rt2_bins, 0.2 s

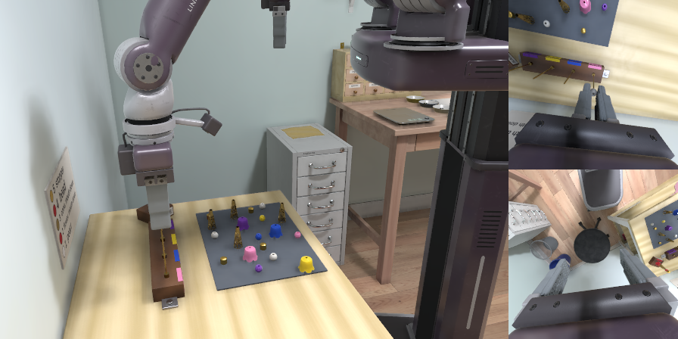R 321 -138 331, 0 0 -100, 0 100 0, 94. L 480 436 132, 0 0 -100, -33 94 0, 13. Base. Camera 285 980 431, 9 -92 -37, -100 -9 -2

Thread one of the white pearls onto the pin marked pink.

0 128 128 128 128 128 128 0 128 128 125 128 128 128 226 128 128 128
